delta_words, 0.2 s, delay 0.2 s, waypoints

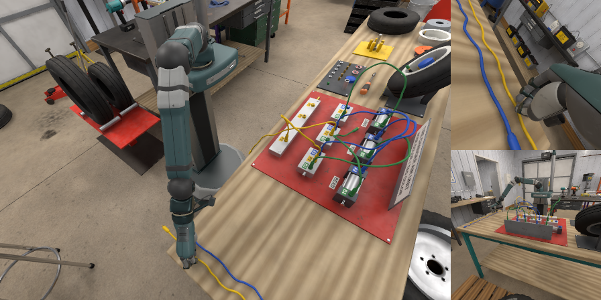R -161 701 137, 0 98 -18, -3 -18 -98, 2, tips 15 39 124, 24 56 125, 6 57 125. Base. Camera 1570, -7 78 62, 100 8 0

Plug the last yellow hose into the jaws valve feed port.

R left 29 down 3 away 23 cw 2 open 8t498493501i500500500m500500500 B500500500
